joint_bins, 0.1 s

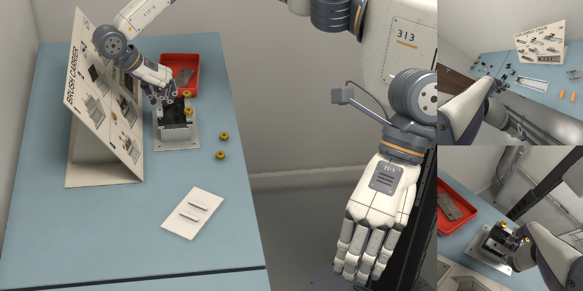R joints 78 103 -109 80 -65 95 24, 181 -624 964, -1 0 -100, -59 81 1, 11, tips 15 30 124, 24 56 125, 6 57 125, -10 43 56, -22 42 51. L joints 95 22 -66 87 60 -97 56, 630 68 1285, 0 0 -100, -100 0 0, 96, tips 15 12 123, 21 -106 124, 4 -106 125, -13 -107 122, -28 -104 102. Torso joints 807. Camera 1237 217 1998, -63 -40 -66, -52 85 -1

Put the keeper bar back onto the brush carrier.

128 128 128 127 128 128 128 0 128 128 128 128 128 128 128 128 128 128 128 128 128 128 128 128 128 128 128 128 128 128 255 128 128 128 128 128 128 128 128 128 128 128 128 128 128 128 128
